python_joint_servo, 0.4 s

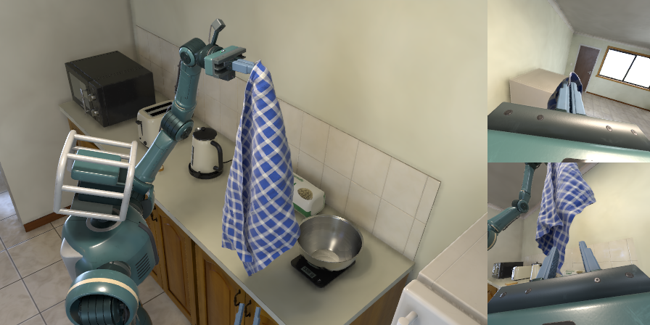R joints 4 15 1 97 142 -69 -102, 441 -157 240, 24 75 62, 91 -40 13, 40. L joints 142 11 -52 42 86 -66 10, 453 37 903, 75 -66 3, -66 -75 -1, 2. Torso joints 495. Camera 351 -957 1321, 6 82 -57, 100 -6 2
right.servo_j([0.075, 0.260, 0.025, 1.686, 2.477, -1.204, -1.778])
right.gripper.move(0.040)
left.servo_j([2.477, 0.196, -0.899, 0.740, 1.501, -1.143, 0.171])
left.gripper.move(0.002)
torso.move(0.495)

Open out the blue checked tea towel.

left.servo_j([2.477, 0.196, -0.899, 0.741, 1.500, -1.143, 0.172])
left.gripper.move(0.000)
